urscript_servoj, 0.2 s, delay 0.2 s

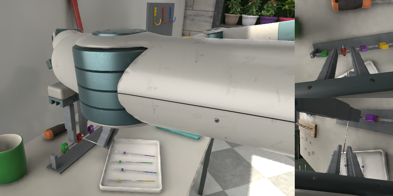R joints 74 41 -88 97 -79 43 -128, 652 -59 54, 13 70 -71, -8 -70 -71, 14. L joints 85 -5 -91 45 87 -86 42, 739 -65 58, 0 0 -100, -15 -99 0, 34. Torso joints 666. Camera 401 396 426, 26 -87 -41, -95 -30 5
servoj([1.2976, 0.7162, -1.5415, 1.6860, -1.3729, 0.7469, -2.2340]) # right
rq_move(227) # right
servoj([1.4866, -0.0827, -1.5909, 0.7870, 1.5150, -1.5000, 0.7250]) # left
rq_move(186) # left
set_torso([0.666])

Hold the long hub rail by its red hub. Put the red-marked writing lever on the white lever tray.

servoj([1.2976, 0.7163, -1.5422, 1.6876, -1.3746, 0.7462, -2.2317]) # right
servoj([1.4849, -0.0830, -1.5867, 0.7790, 1.5200, -1.5008, 0.7165]) # left
rq_move(254) # left
